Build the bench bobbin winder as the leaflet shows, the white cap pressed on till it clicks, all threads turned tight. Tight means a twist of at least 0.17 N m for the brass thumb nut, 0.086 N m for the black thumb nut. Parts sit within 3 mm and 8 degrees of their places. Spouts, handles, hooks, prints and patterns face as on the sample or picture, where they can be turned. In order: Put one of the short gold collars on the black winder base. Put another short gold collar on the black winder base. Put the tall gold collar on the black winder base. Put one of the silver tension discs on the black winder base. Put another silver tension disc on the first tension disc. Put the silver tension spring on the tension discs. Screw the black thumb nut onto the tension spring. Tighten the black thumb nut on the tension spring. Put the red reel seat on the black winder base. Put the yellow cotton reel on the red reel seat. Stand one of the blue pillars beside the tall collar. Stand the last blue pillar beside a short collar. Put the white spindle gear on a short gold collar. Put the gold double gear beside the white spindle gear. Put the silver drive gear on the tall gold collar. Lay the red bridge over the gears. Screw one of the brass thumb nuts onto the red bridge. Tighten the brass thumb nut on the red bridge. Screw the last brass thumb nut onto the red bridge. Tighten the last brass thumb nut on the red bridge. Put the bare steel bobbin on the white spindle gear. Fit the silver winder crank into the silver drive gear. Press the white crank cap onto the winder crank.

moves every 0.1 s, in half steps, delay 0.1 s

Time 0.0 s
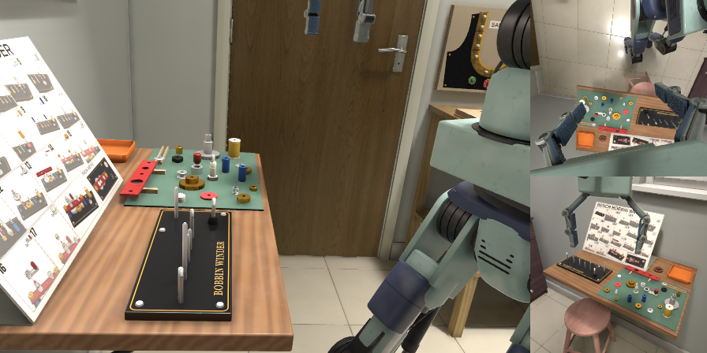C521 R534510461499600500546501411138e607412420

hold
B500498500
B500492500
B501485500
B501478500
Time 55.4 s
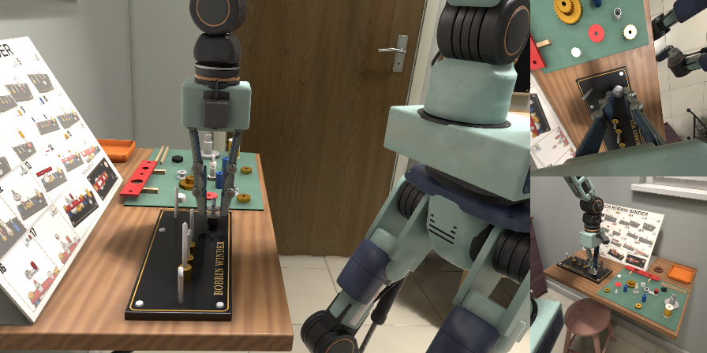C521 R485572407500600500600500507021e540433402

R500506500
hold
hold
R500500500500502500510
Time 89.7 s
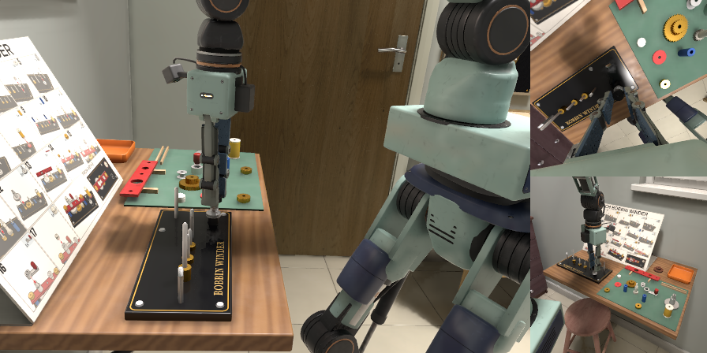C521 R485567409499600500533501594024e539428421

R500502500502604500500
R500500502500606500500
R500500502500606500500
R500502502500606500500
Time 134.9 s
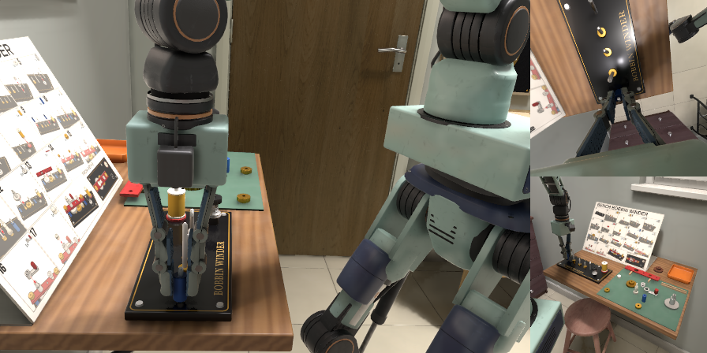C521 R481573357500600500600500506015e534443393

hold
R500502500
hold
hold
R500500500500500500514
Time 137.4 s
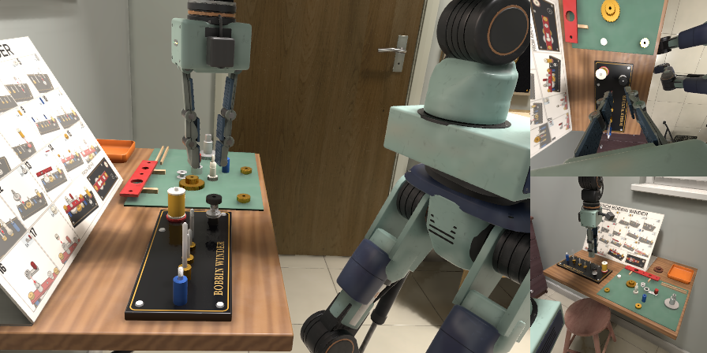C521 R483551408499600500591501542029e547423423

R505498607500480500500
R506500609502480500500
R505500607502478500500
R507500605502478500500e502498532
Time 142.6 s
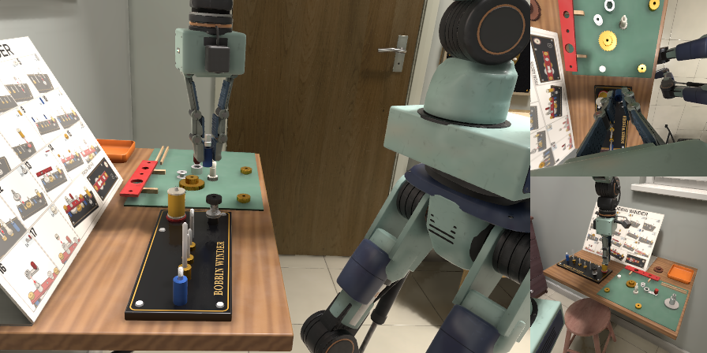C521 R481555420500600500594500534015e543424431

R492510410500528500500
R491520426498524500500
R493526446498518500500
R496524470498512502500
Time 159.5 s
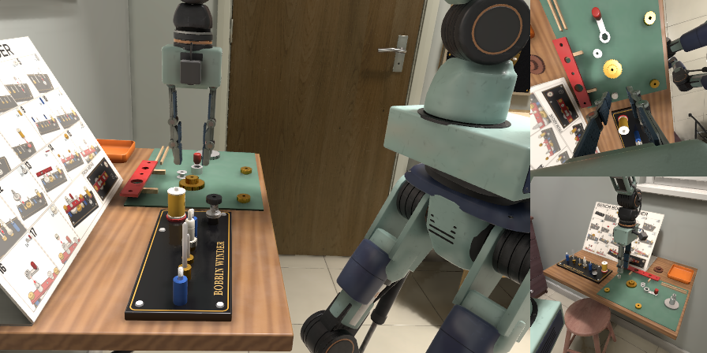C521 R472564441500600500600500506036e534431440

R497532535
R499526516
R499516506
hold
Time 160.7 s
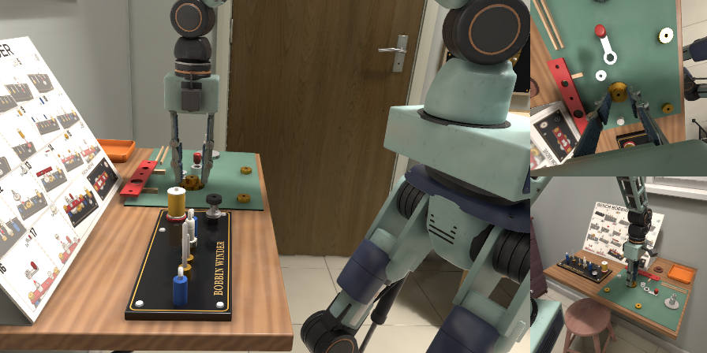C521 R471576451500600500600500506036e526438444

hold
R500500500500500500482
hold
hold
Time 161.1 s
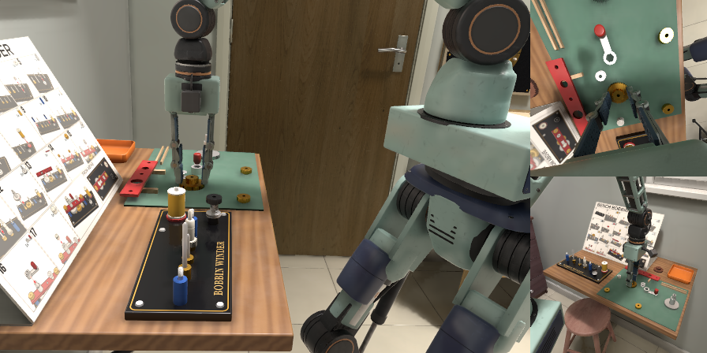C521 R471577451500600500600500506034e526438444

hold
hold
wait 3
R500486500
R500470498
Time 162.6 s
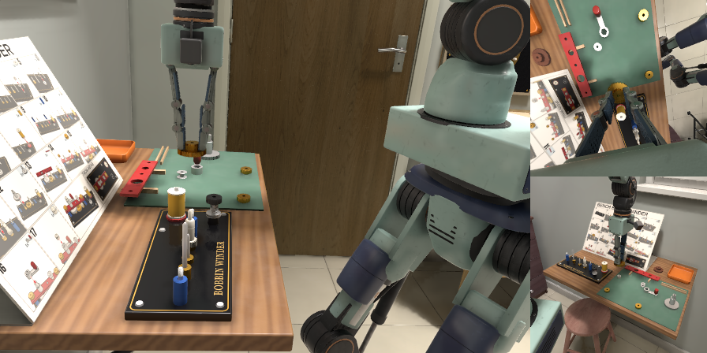C521 R473554431500600500600500506023e540426435

R510500396
R511500392
R511500392
R511502394
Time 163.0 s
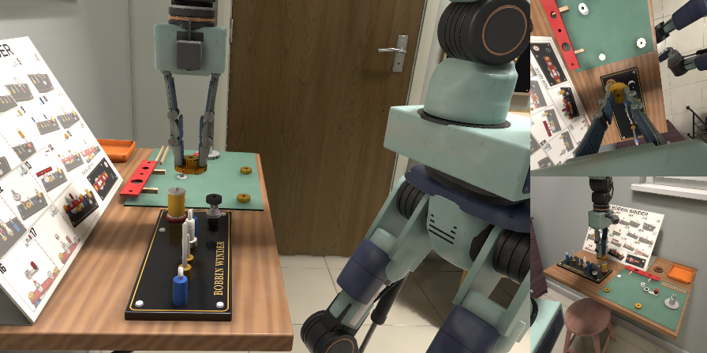C521 R476553408500600500600500506023e541426426

R510508398
R510516406
R508528427498498500500
R506536450
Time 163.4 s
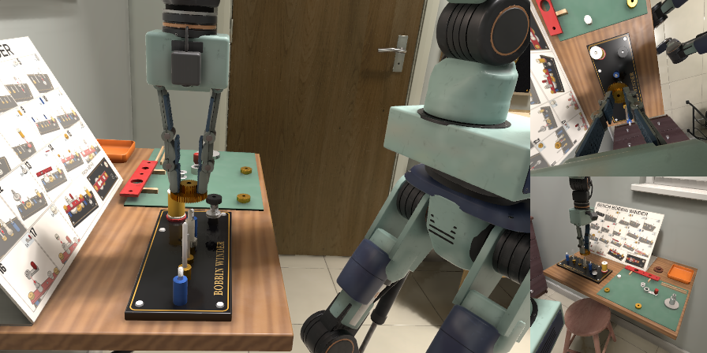C521 R479555385500600500600500506023e539429416

R503532475
R500522492
R500510500
hold
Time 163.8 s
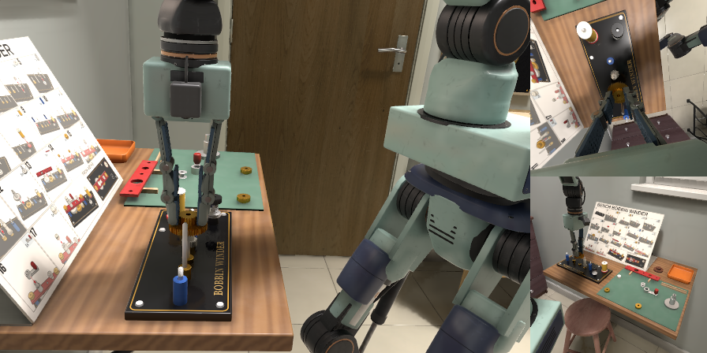C521 R480562378500600500600500507023e536433411

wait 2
R500500502
R500502502
R498506500
R500510500
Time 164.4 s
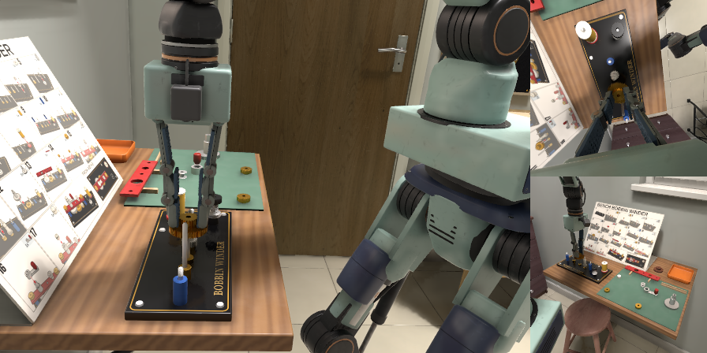C521 R480563378500600499600500507023e536433411

R500512500
R500510500
R500510500
R500510500
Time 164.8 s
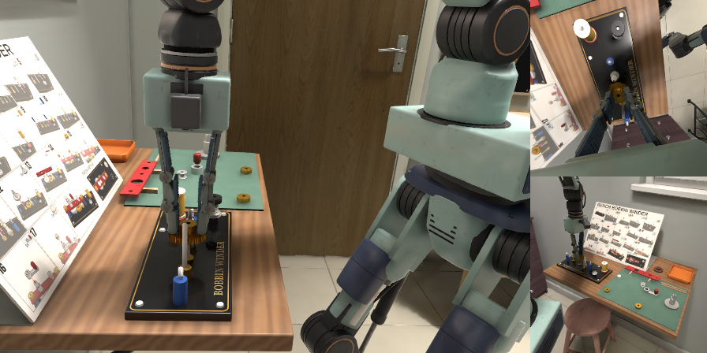C521 R480565378500600499600500507023e534434411

R500510500
R500510500
R500510500
R500510500
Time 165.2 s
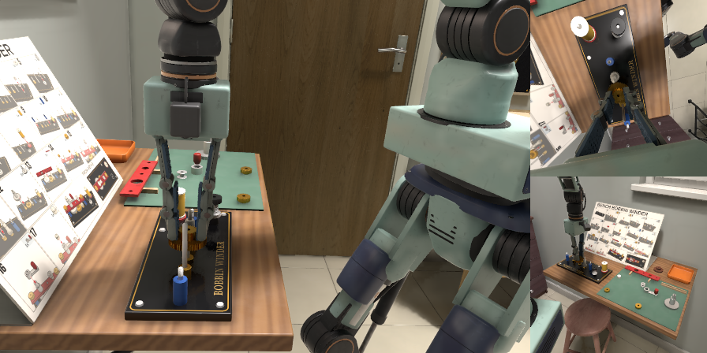C521 R479568378500600499600500507023e533435410

R500510500
R500510500
R500510500
R500510500
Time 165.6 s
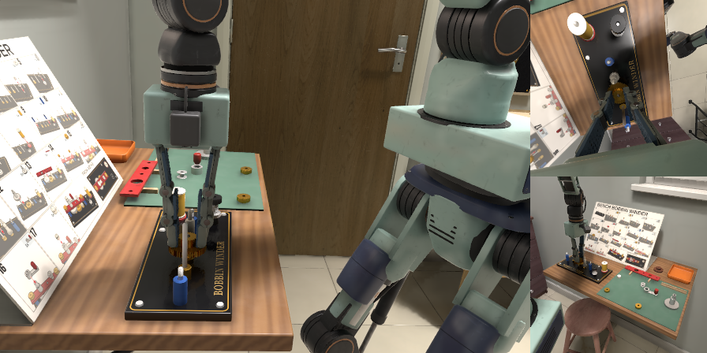C521 R479570378500600499600500507023e532436410

R500510502
R500510502
hold
hold
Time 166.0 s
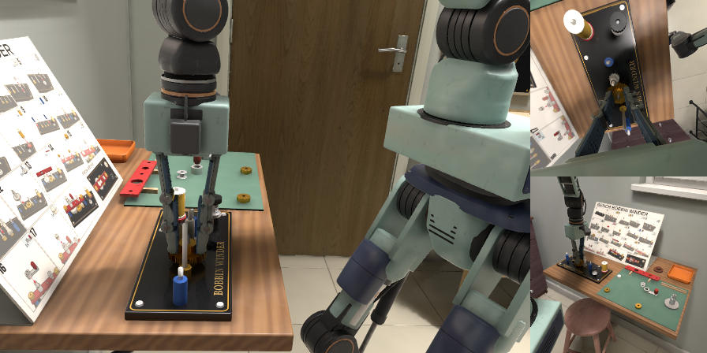C521 R479572378500600499600500507023e531438409

R500498500
hold
R500500500500500500510
R500500500500500500507
hold
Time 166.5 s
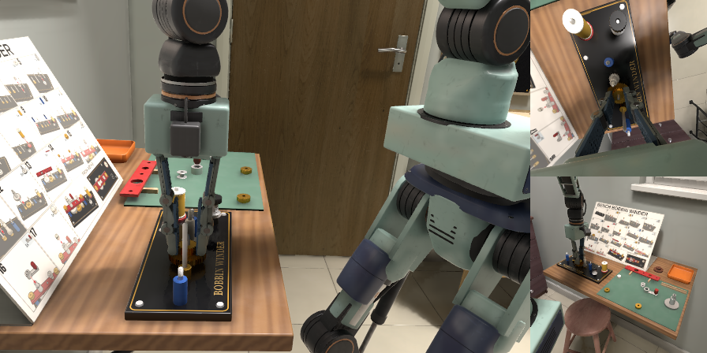C521 R479573379500600499600500507025e531438409

hold
R500498500
R500486500
R500472500
R502454502500502500500
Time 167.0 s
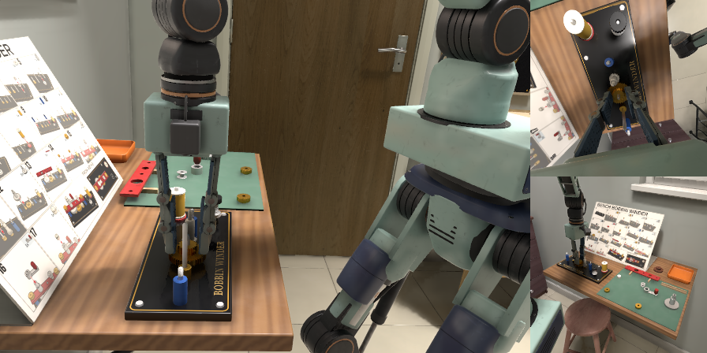C521 R479571378500600499600500507030e531437410

R501442506
R500446529500504500500
R497456556500506500500
R497472584500508500500
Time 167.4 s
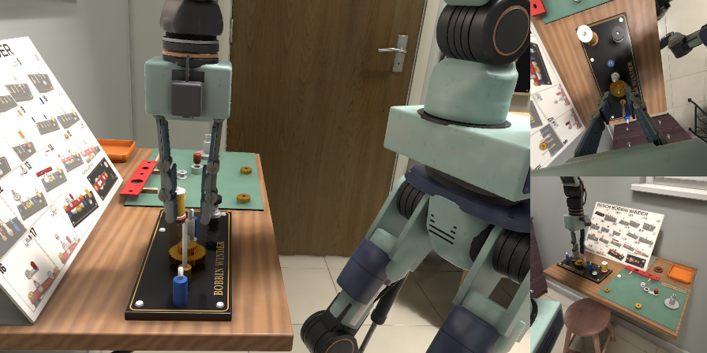C521 R480560381499600499600501505030e537431413

R496484601500508500500
R495492607500510498500e511486536
R497498605502510498500e507490533
R497500607502510500500
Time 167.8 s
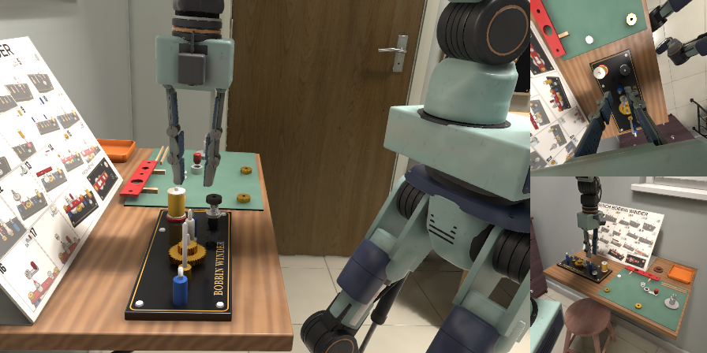C521 R478556402499600499600501498030e541427422

R495500607500510500500
R495500607500508500500
R495498607502508500500
R495498607502510500500
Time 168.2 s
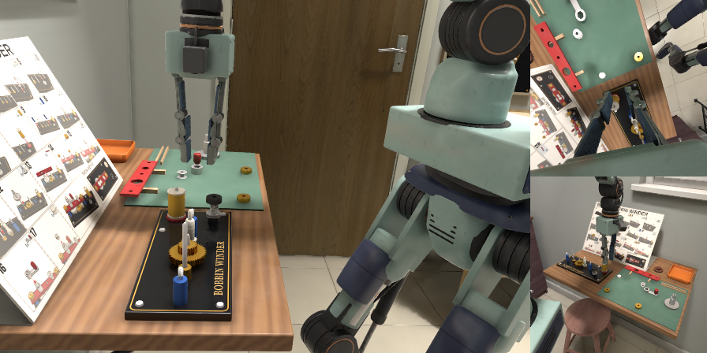C521 R477556425499600499600500491030e541425432

R495500607502510500500
R497500609500510500500
R497500605500508500500
R495500607502508500500
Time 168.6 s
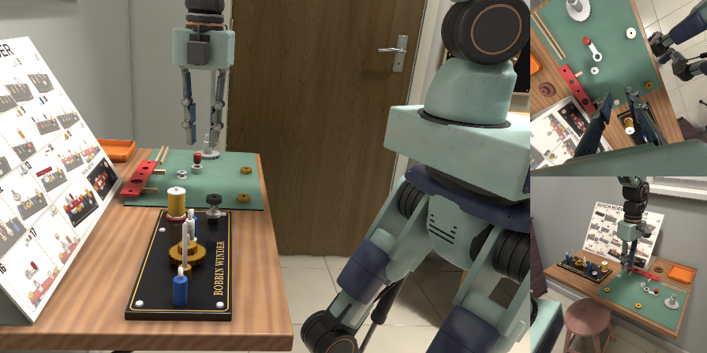C521 R476556449500600499599500484030e541426441

R495500607502510500500
R495500609502510502500
R495502607500510502500
R496506601500510500500
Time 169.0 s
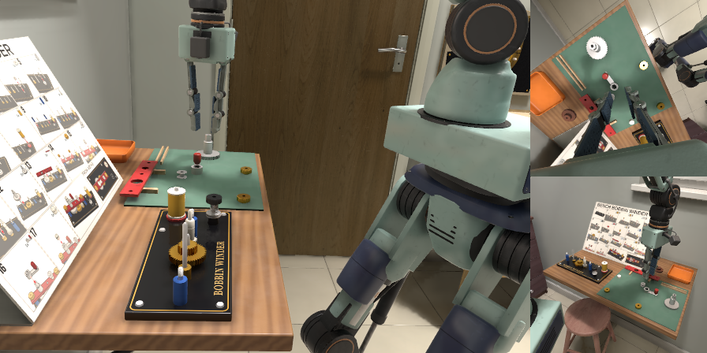C521 R475556473500600500597500477030e538429451

R497512598502508500500
R496522582502508502500
R498528560500506502500
R498526533500504500500
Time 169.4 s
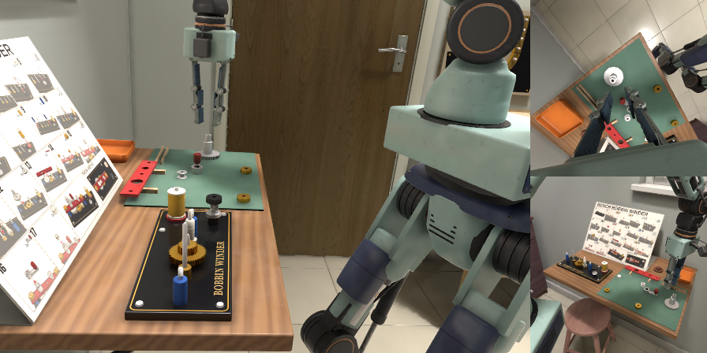C521 R474559494500600500596500471030e535435460

R499520515
R498512502
hold
hold
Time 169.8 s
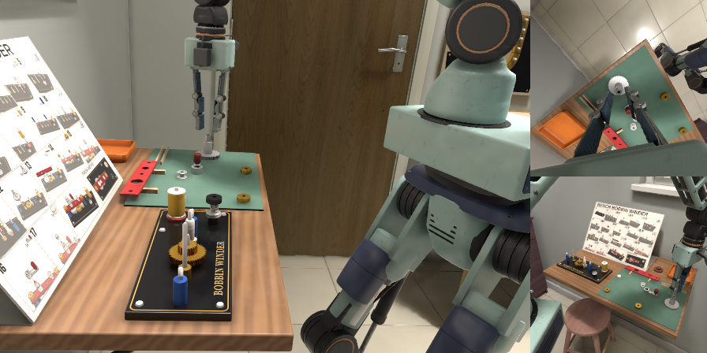C521 R474563499500600499595500469030e533438464

hold
R500512500502500500496
R502524500
R502526500500500500500
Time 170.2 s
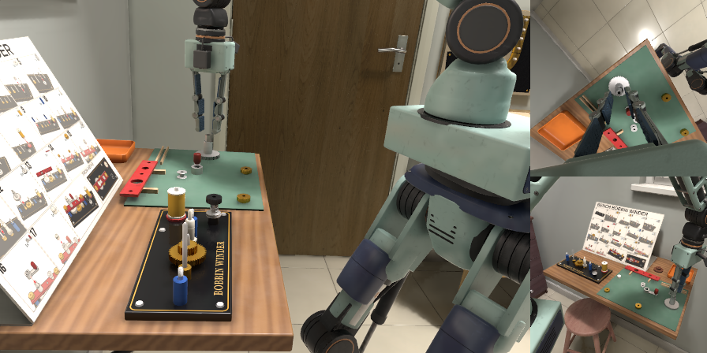C521 R474565499500600500595500469026e532438464

R502522500
R500516500
R500510500
R500504500
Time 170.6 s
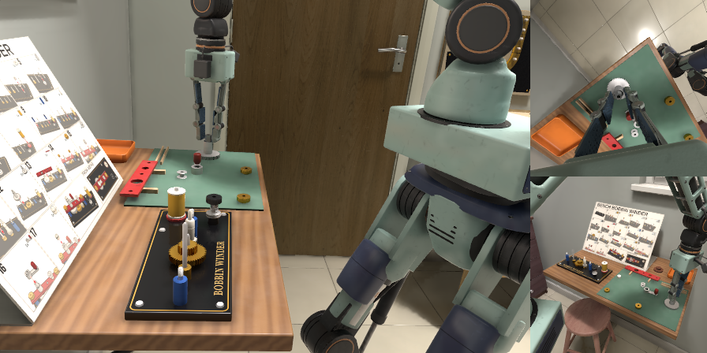C521 R474569499500600500595500469026e530440465

hold
hold
R500500500500500500483
hold
hold
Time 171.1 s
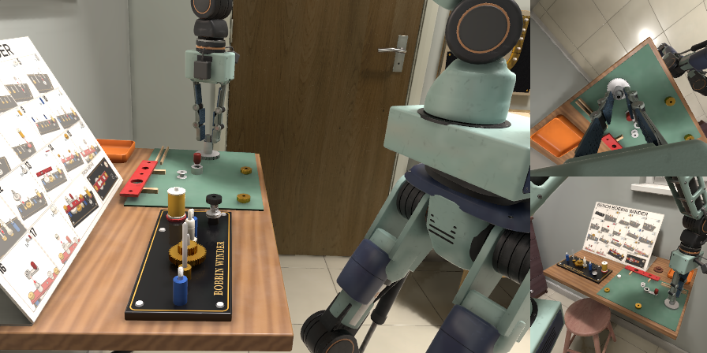C521 R474569499500600500595500469025e530441465

hold
hold
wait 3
R500486498
R499470494
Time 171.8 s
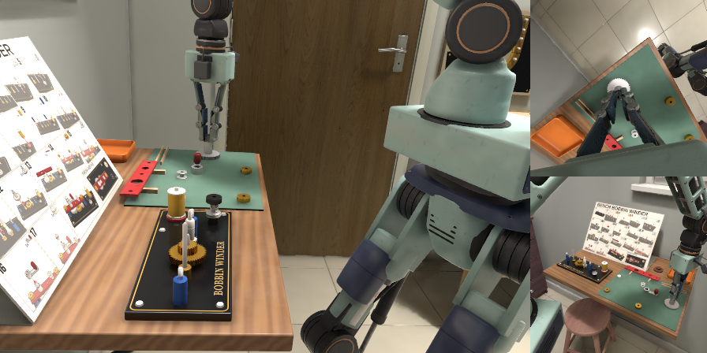C521 R474569499500600500595500469013e530441465

R501452475500502500500
R503442453
R502446426500504500500
R504460407
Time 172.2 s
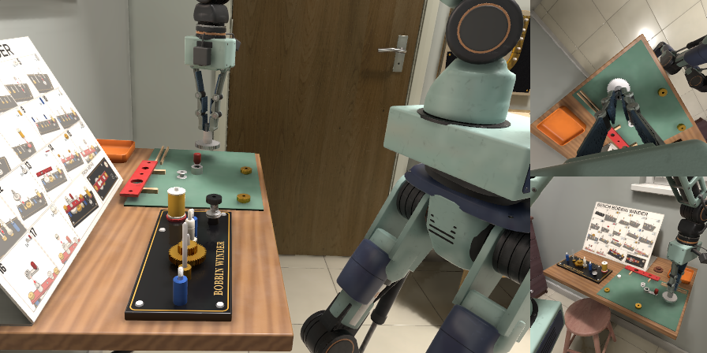C521 R474560493499600500595501468013e535435460

R504472397500502498500
R505480393500504498500
R505484391
R503484395498504500500
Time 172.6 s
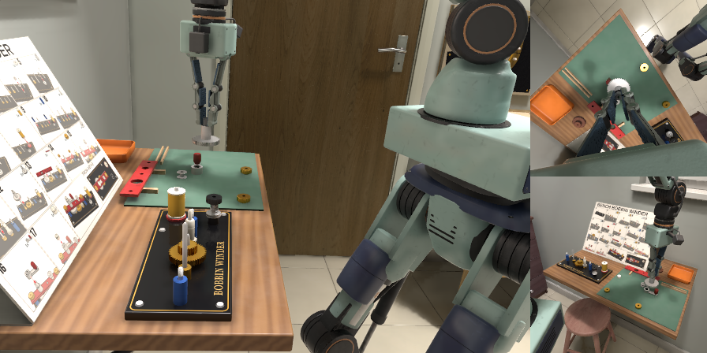C521 R475553471499600501594501465013e540428448

R503484393
R505484393498504500500
R505486395
R503486395500502498500
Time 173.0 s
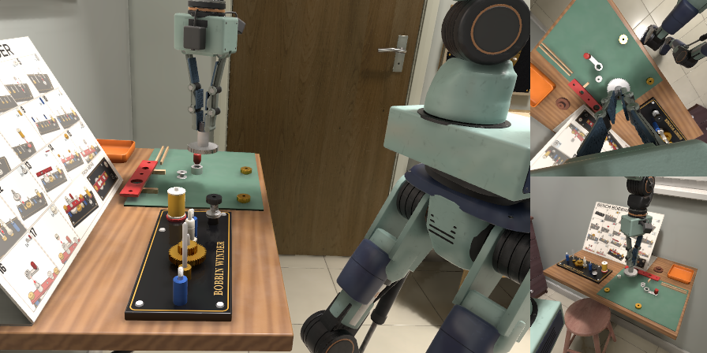C521 R476550448499600500593501463013e544424439

R503486393500504498500
R503484391
R503482393498504500500
R503484395
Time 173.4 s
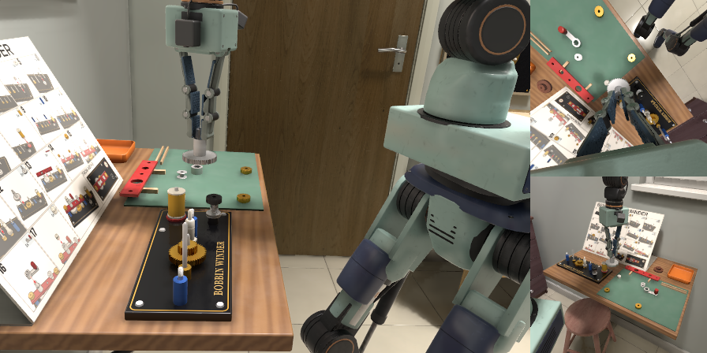C521 R477547424500600500592500461013e547422430

R503486393500502500500
R505486393500504500500
R503484395e502506457
R503486393498502500500
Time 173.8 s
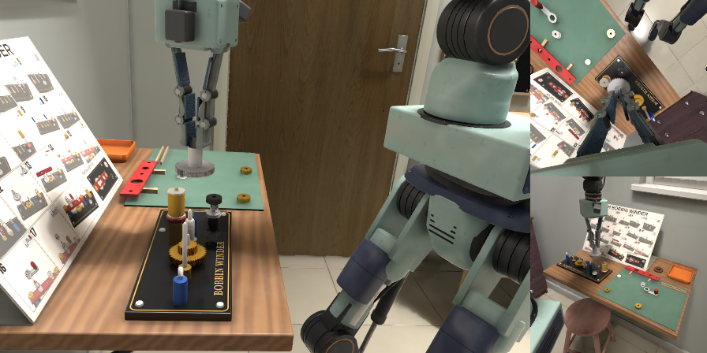C521 R479543401500600501591501458013e547423422

R503492393498502500500
R503498402500504500500
R504508418
R503520436498502500500
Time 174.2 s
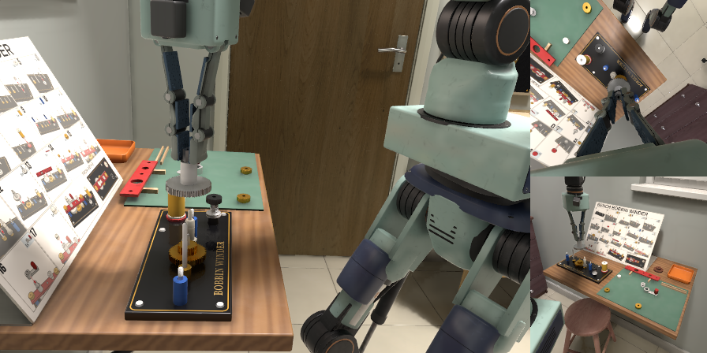C521 R480541378500600500590500456013e546425412

R501524465
R499518486
R500510498
hold
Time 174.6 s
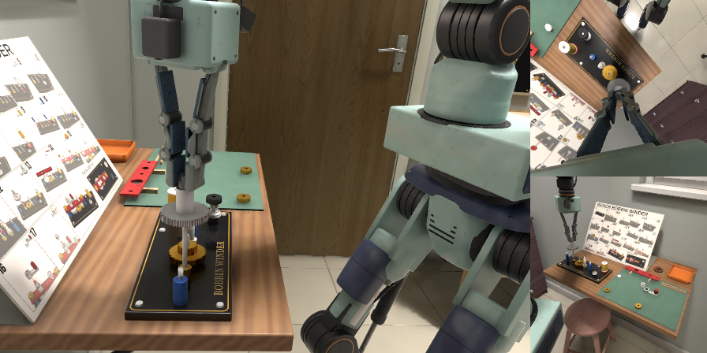C521 R480546368500600500589500455013e544429408

hold
hold
R500500500
R500502500
R500504500
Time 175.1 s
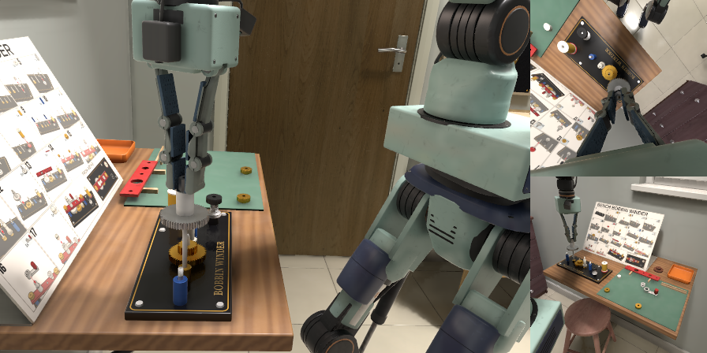C521 R480546369500600499589500455013e543429408

R500506500
R500508500
R500510500
R500510500
